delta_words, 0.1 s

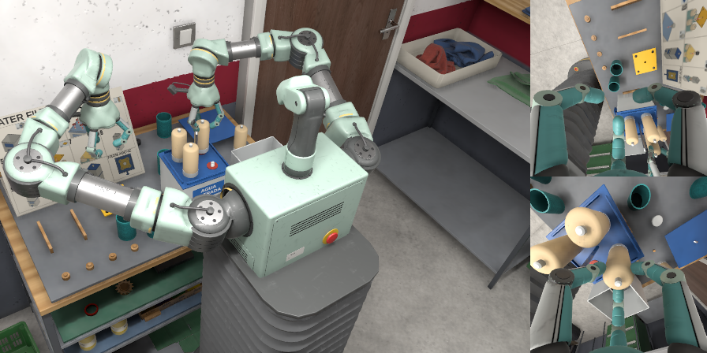R -84 984 1256, 0 100 0, 51 0 86, 40, tips 0 -29 146, 24 14 146, -24 14 146. L -319 907 1024, 0 100 0, -76 0 65, 43, tips 0 30 132, 26 -15 132, -26 -15 132. Base. Camera 2065, 7 68 73, 99 -11 0

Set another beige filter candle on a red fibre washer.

R right 1 down 3 cw 1 close 14t500512496i486492494m514490494 L right 0t500500500i500500500m500500500 B500500500
